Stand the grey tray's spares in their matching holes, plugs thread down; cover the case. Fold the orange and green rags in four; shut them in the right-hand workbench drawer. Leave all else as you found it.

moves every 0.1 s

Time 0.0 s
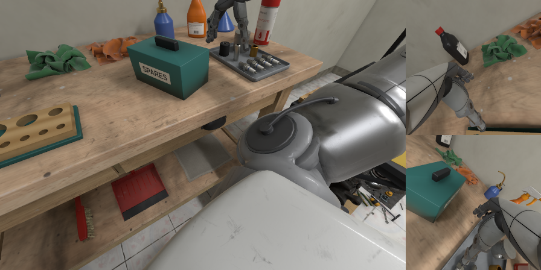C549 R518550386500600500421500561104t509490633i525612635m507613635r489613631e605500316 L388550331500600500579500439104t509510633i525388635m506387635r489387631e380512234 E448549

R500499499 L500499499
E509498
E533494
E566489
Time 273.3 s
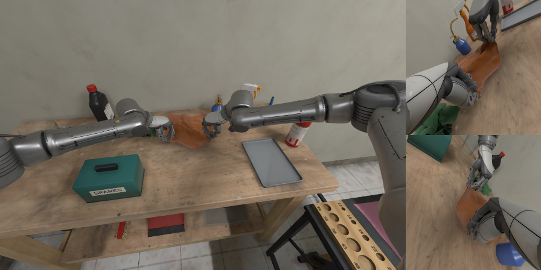C542 R511630394506598516407500537000t518545633i525558635m507558634r489547560e605554334 L459635392502600502431503427000t518452631i525439635m507442632r489453560e383573307 E492542

Rt501512495 L499487496t500492497
Rt501512495 L499488496t500491497i499508497
Rt501512495 L500490496t500491497
Rt501512495 L500493497t500491497m500501500
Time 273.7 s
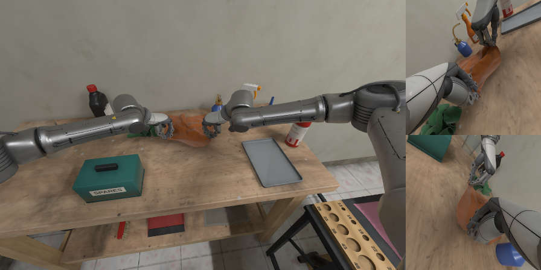C542 R511630394506598516407500537000t518545633i525558635m507558634r489547560e605554334 L459630391502600502431503427000t518451632i526439635m507443632r489453560e382571306 E492542

Rt501512495 Lt500491496
Rt501512495 Lt500491496i498509497m500502499
Rt501512495 Lt500491496
Rt501512495 L500499499t500491496
Rt501512495 Lt500491497
R501497497t501512495 L500497497t500491497
R502494495499501500500t501512495 L501494494t500491497
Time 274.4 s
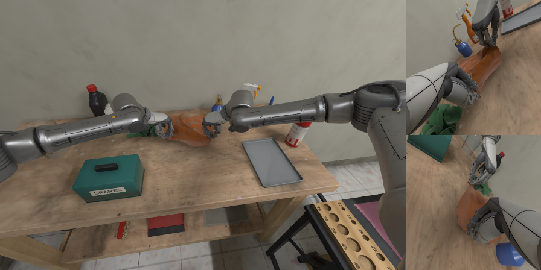C542 R512630393506598516407500537000t518545633i525558635m507558634r489547560e605554334 L459630391502600502431503427000t518451632i526439635m507444632r489453560e381570306 E492542

R504490492498502501500t501512495 L502490490t500491496
R506487489498502501500t501512496 L503487486t500491496
R507485488498502501500t501512496 L504486485t500491496
R507485488497502501500t501512495 L503485485499500501500t500491496
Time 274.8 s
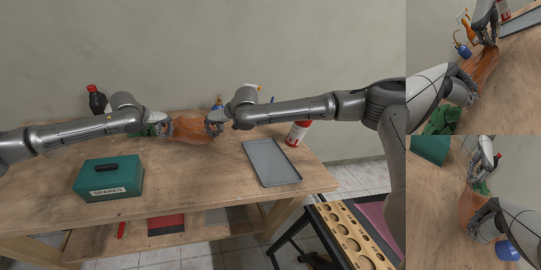C542 R514625390505599513408500539000t518545633i525558635m507558634r489547560e609551332 L460625386502600502431503427000t518451632i526439635m507444632r489453560e379568304 E492542

R507485488497503502500t501512495 L503485485t500491496
R506485488497503502500t501512495 L504485485t500491496
R507485488497502501500t501512495 L503486484t500491497
R506485488497502501500t501512495 L503486484t500491497
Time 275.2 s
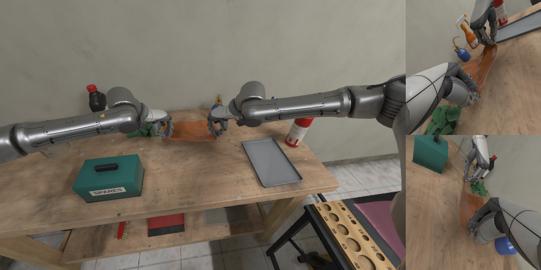C542 R517619385504600509410499543000t518545633i525558635m507558634r489547560e613547329 L461619380501600501431501427000t518451632i526439635m507444632r489453560e376565302 E492542

R506484488497502501500t501512495 L503486485t500491496
R506484488497502501500t501512495 L503485485t500491496i498510497
R506484488498502501500t501512495 L503484485t500491496
R505484488498502501500t501512495 L503484486499500501500t500490496e498488499
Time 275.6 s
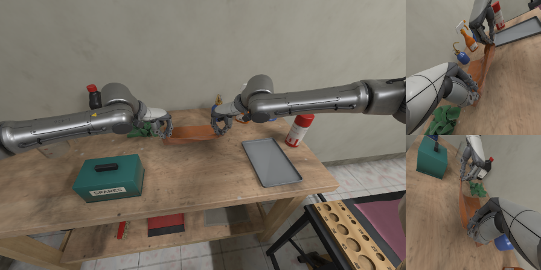C542 R519612380502600505411499546000t518545633i525558635m507558634r489547560e618543325 L463613374501600501431502427000t518451632i526439636m507444632r489453560e374562300 E492542

R504484489t501512495 L502484486t500490496m500502500e499488500
R504484489498501500500t501512495 L503484486t500490496e499489500
R504484489498501500500t501512496 L502485487t500490496
R503483488498501501500t501512496 L502483487t500489496
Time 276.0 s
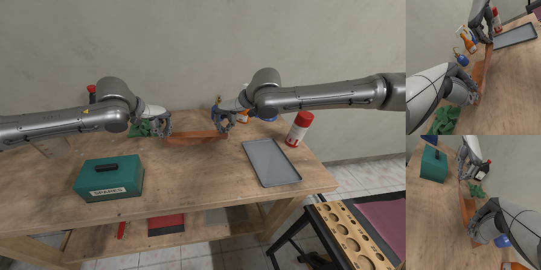C542 R521606375501600502412500547000t518545633i525558635m507558634r489547560e620539322 L464607368500600501431500427000t518452632i526439636m507445632r489453560e372557299 E492542

R504482489t501512495 L502483487t500489496
R503482489499501500500t501512495 L502483487t500489496
R503483489499501500500t501512495 L502482488t500489495i498510496m499502499
R502483489t501512495 L502482488t501489495i498511496
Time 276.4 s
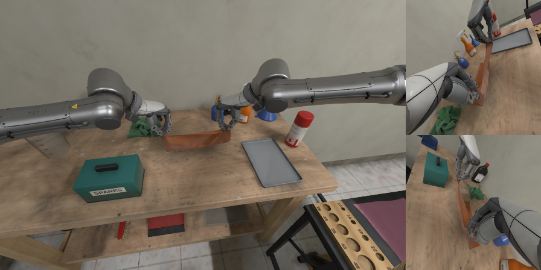C542 R523599371500600501413500549000t518545633i525558635m507558634r489547560e623535319 L465599363500600501431500427000t518451632i526439636m507445633r489453560e371553298 E492542

R502483490t501512495e502487494 L501483488t501489495
R502482489499501500500t501512495e502488494 L501482489t500489496
R501482489t501512496 L501481489t500489496
R501482490t501512496 L501481489t500489496
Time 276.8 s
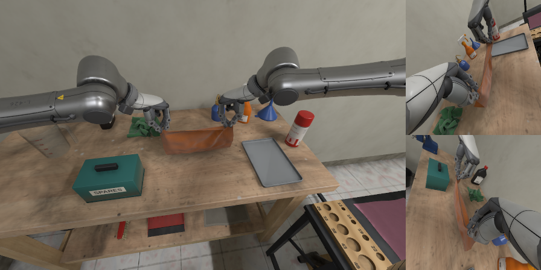C542 R524591367500600500413500550000t518545633i525558635m507558634r489547560e625529316 L465591359500600501431500427000t518451632i527439636m506445632r489453560e370548297 E492542

R501482490t501512495 L502482489t500490495
R501482490t501512495 L501482489t500490495
R502482490t501512495m499493497 L501482489t500489495
R501482489t501512496 L501481489t501489496
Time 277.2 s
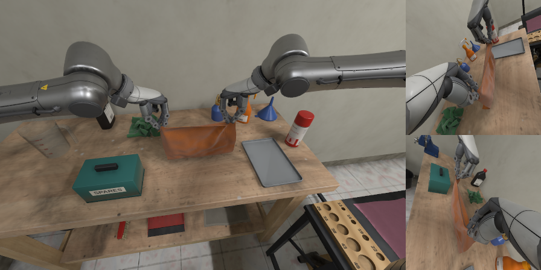C542 R524583363500600500413500550000t518545633i525558635m507558634r489547560e626526313 L466584355500600500431500427000t518451632i527440636m506445632r489453560e369543295 E492542

R501482489t501512496 L501482489t501489496
R501483490t501512496 L501482489t501489496
R501482490t501512495 L501481490t501489495e500486497
R501482490t501512495i498492498 L501481490t500489495e501484497
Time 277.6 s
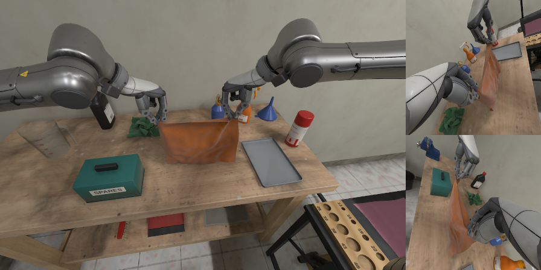C542 R525576359500600500413500550000t518545633i525558635m507558635r489547560e628522310 L466576350500600500431500427000t518451632i527439636m506445632r489453560e369538294 E492542

R501483489t501512495 L501481489t500489495e502487498
R501482489t501513495 L501482489t500489496
R501483491t501513495 L501484490t500489496
R501486492t501513495m499493497 L501486492t501489496
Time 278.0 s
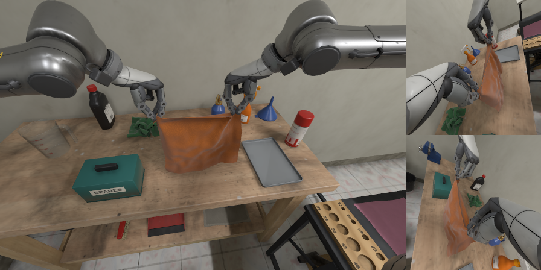C542 R525569355500600500413500550000t518545633i525557635m507558635r489547560e629519307 L467569347500600500431500427000t518451632i527439636m506445632r489453560e369533292 E492542

R501489493t501513495 L500488493t500489495
R501492495t501514495 L500491495t501489495
R500495497t501514495 L500495497t500489495
Rt501514495 L500498498t501489495
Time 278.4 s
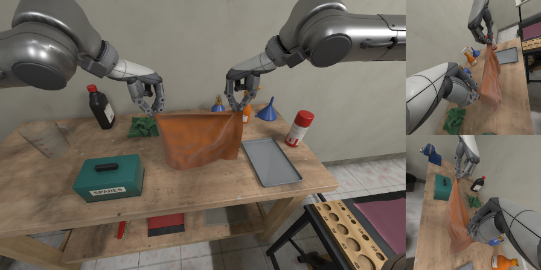C542 R526565353500600500413500550000t518545633i525557635m506557635r489547560e629518306 L467565345500600500431500427000t518451632i527439636m506445632r489453560e369530292 E492542

Rt501514495i499492497m500493497 Lt501489495
Rt501514495 Lt501489495
R500499498t501514495 Lt501489495
Rt501514494m500492496 Lt501489496
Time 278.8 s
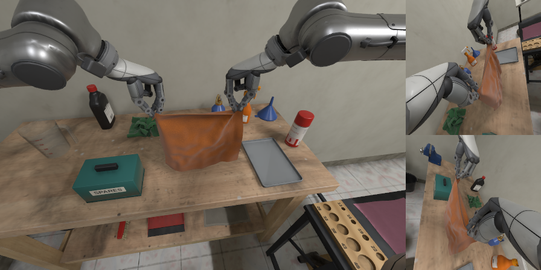C542 R526565353500600500413500549000t518545634i526556635m506557635r489547560e629518306 L467565345500600500431500427000t518451632i527439636m506445632r489453560e369530292 E492542

Rt501514494 Lt501489496
Rt501514494 Lt501489496
Rt501515494 Lt501489495
Rt501515494 Lt501489495
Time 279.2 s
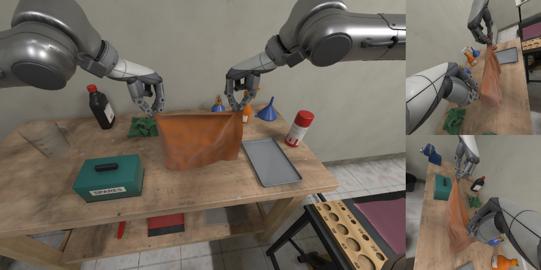C542 R526565353500600500413500550000t518545633i526556635m507557635r489547560e629518306 L467565345500600500431500427000t518451632i527439636m506445632r489453560e369530292 E492542

Rt501515494 Lt500489495
Rt501515494 Lt501489495
Rt501515494 Lt501489495
Rt501515494 Lt501489495
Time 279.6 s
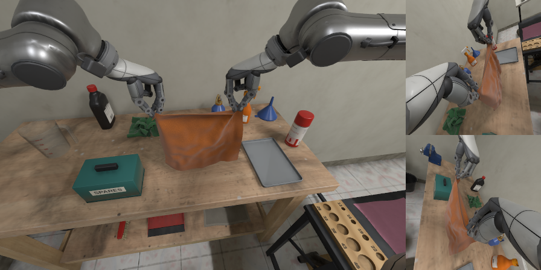C542 R526565353500600500413500550000t518545633i526556635m507557635r489547560e629518306 L467565345500600500431500427000t518451632i527439636m506445632r489453560e369530292 E492542

Rt501515494 Lt501489495
Rt501515494 Lt501489496
Rt501515494 Lt501489496
Rt501515494 Lt501489496
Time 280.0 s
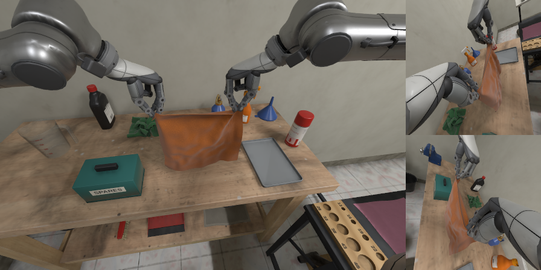C542 R526565353500600500413500550000t518545633i526556635m507557635r489547560e629518306 L467565345500600500431500427000t518451632i527439636m506445632r489453560e369530292 E492542

Rt501515494 Lt501489495
Rt501515494 Lt501489495
Rt501515494 Lt500489495
Rt501515494 Lt501489495
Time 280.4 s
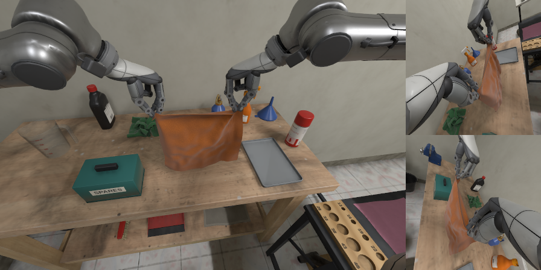C542 R526565353500600500413500550000t518545633i526556635m507557635r489547560e629518306 L467565345500600500431500427000t518451632i527439636m506445632r489453560e369530292 E492542

Rt501515494 Lt501489495
Rt501515494 Lt501489495
Rt501515494 Lt501489495
Rt501515494 Lt501489496
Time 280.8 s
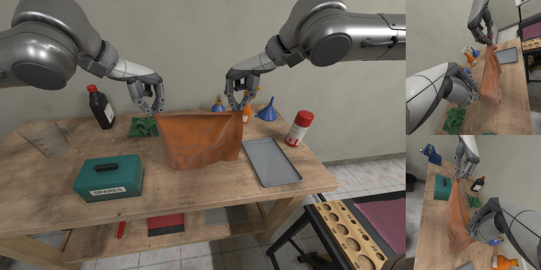C542 R526565353500600500413500550000t518545633i526556635m507557635r489547560e629518306 L467565345500600500431500427000t518451632i527439636m506445632r489453560e369530292 E492542

Rt501515494 Lt501489496
Rt501515494 Lt501489496
Rt501515494 Lt501489495
Rt501515494 Lt501489495
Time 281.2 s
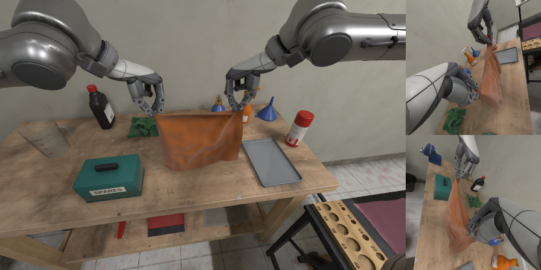C542 R526565353500600500413500550000t518545633i526556635m507557635r489547560e629518306 L467565345500600500431500427000t518451632i527439636m506445632r489453560e369530292 E492542

Rt501515494 Lt500489495
Rt501515494 Lt500489495
Rt501515494 Lt501489495
Rt501515494 Lt501489495
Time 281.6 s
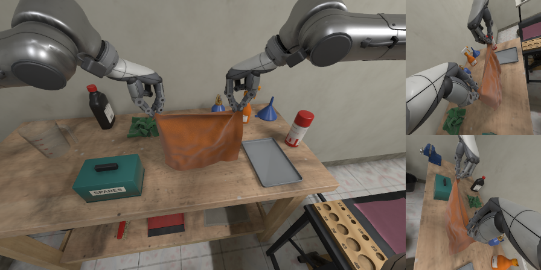C542 R526565353500600500413500550000t518545633i526556635m507557635r489547560e629518306 L467565345500600500431500427000t518451632i527439636m506445632r489453560e369530292 E492542

Rt501515494 Lt501489495
Rt501515494 Lt501489496
Rt501515494 Lt501489496
Rt501515494 Lt501489496
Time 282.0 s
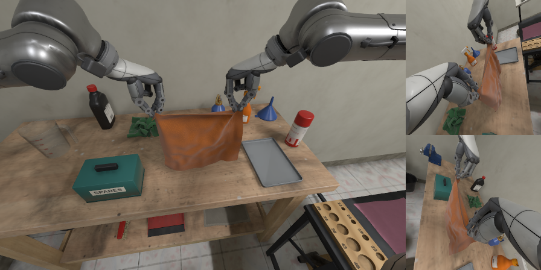C542 R526565353500600500413500550000t518545633i526556635m507557635r489547560e629518306 L467565345500600500431500427000t518451632i527439636m506445632r489453560e369530292 E492542

Rt501515494 Lt501489495
Rt501515494 Lt500489495
Rt501515494 Lt500489495
Rt501515494 Lt500489495
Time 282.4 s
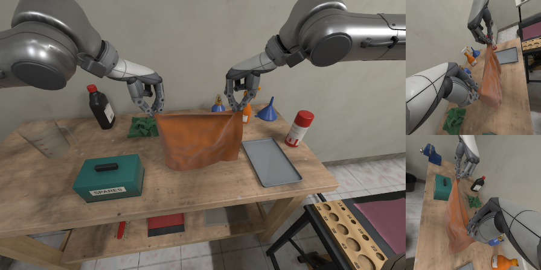C542 R526565353500600500413500550000t518545633i526556635m507557635r489547560e629518306 L467565345500600500431500427000t518451632i527439636m506445632r489453560e369530292 E492542

R500502497t501515494 L500501496t501489495
R501506495t501515494 L500504494t501489495
R502510493t501515494e502501498 L500508491t501489495
R502514492t501515494 L500511488t501489496
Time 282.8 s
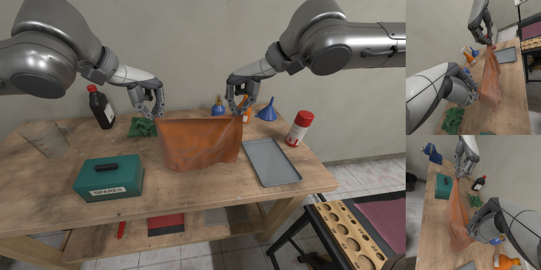C542 R526569351500600500413500550000t518545633i526556635m507557635r489547560e630518305 L468568342500600500431500427000t518451632i527439636m506445632r489453560e368531291 E492542

R501516493t501515494 L500514491t501489496
R501517495t501515494 L499515497t501489496
R500516500t501515494 L498513505t500489495
R500514506t501515494 L498511510t500489495
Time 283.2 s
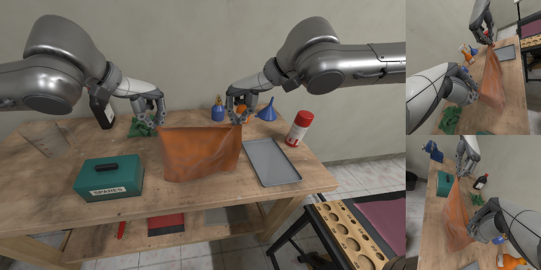C542 R526576351500600500413500549000t518545633i526556635m507557635r489547560e631521305 L467574343500600500431500427000t519451632i527439636m506445632r489453560e367535291 E492542

R499512511t501515494 L498509513t500489495
R498510513t501515494 L497509513t500489495
R498510514t501515494 L497509513t500489495
R498509514t501515494 L497509513t500489495
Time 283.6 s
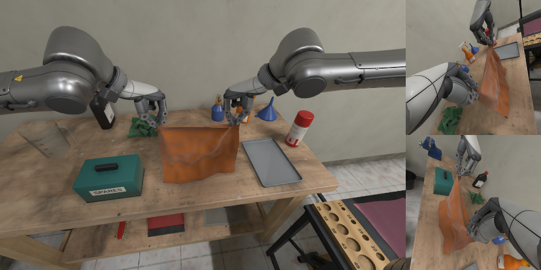C542 R526581357500600499413500549000t518545633i526556635m507557635r489547560e629524309 L466578349500600500431500427000t519451632i527439636m506445632r489453560e368539293 E492542

R498510513t501515494 L497509512t500489495
R498510513t501515494 L497510512t500489495
R498510513t501515494 L497510512t500489495
R499511514t501515494 L497510513t500489495
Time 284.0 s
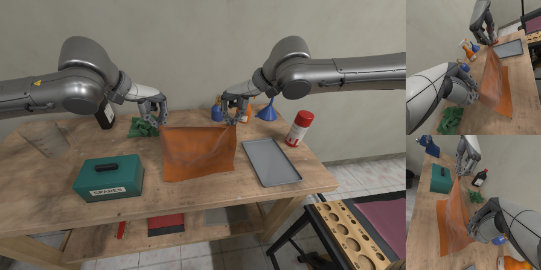C542 R525585362500600499413500549000t518545633i526556635m507557635r489547560e627527313 L466582354500600500431500427000t519451632i527439636m506445632r489453560e369542295 E492542

R499511513t501515494 L498510512t500489496
R498511513t501515494e493503509 L498510512t500489496
R498511513t501515494e493504509 L497510512t501489495
R498510513t501515494 L497510513t500489495
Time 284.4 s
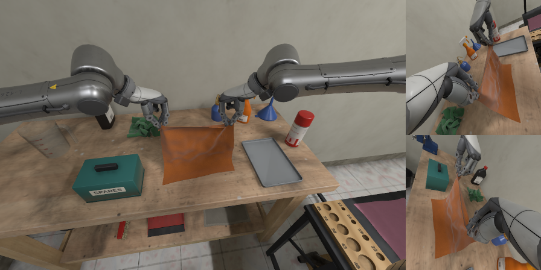C542 R524591369500600499413500549000t518545633i526556635m507557635r489547560e624529316 L465588360500600500431500427000t519450632i527439636m506445632r489453560e370546297 E492542

R498510514t501515494 L497510512t500489495
R499511514t501515494 L497510512t500489495
R499511513t501515494 L497510513t500489495
R498511513t501515494 L498510513t500489495e504504505
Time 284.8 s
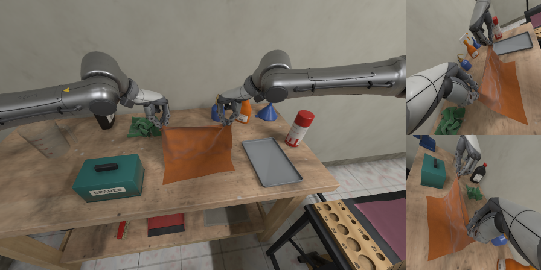C542 R523595374500600499413500549000t518545633i526556635m507557635r489547560e622532319 L464592365500600500431500427000t519451632i527439636m506445632r489453560e372549299 E492542

R498511513t501515494 L498510512t500489496
R499511513t501515494 L497510512t500489496
R499511513t501515494 L497510512t500489495
R498510513t501515494 L497510512t500489495
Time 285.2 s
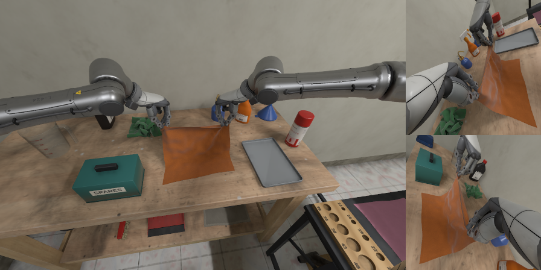C542 R522601381500600499413500549000t518545633i526556635m507557635r489547560e619535323 L463598371500600500431500427000t519450632i527439636m506445632r489453560e373551301 E492542

R498510513t501515494 L497510512t500489495
R498511513t501515494 L497510512t500489495
R498511513t501515494 L497510512t500489495
R499510513t501515494 L498510513t500489495
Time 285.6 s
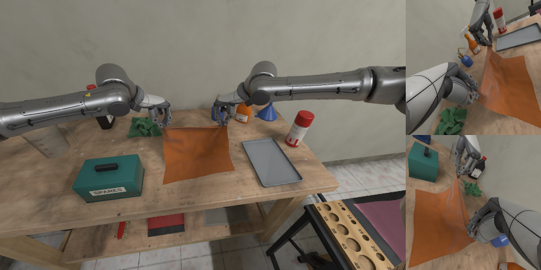C542 R521606387500600499413500549000t518545633i526556635m507557635r489547560e616539326 L462603377500600500431500427000t519451632i527439636m506445632r489453560e375554302 E492542

R499510513t501515494 L497510513t500489496
R499511513t501515494 L497510512t500489496
R498511513t501515494 L497510512t500489495
R498510514t501515494 L497510512t500489495
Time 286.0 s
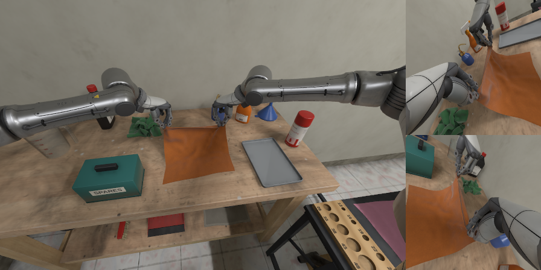C542 R520611393500600499413500549000t518545633i526556635m507557635r489547560e613542329 L461608383500600500431500427000t519450632i527439636m506445632r489453560e378557305 E492542

R498509512t501515494e489505508 L497508511t500489495
R499507509t501515494 L498507509t500489495
R500505506t501515494 L498505506t500489495
R500503505t501515494 L498502504t500489495
